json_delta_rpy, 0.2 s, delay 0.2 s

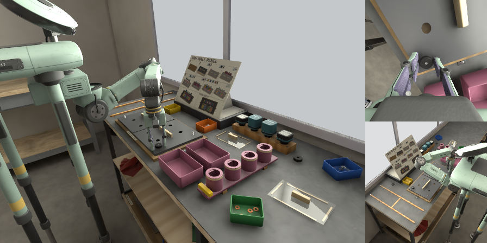R 406 -276 49, 0 0 -100, 92 -40 0, 37. Base. Camera 77 -1019 514, 48 77 -42, 83 -55 -7

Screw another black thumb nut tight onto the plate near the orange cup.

{"arm": {"position": {"x": -0.1, "y": 0.0, "z": 0.0}, "rotation": {"roll": -0.4, "pitch": -0.2, "yaw": 23.8}}}
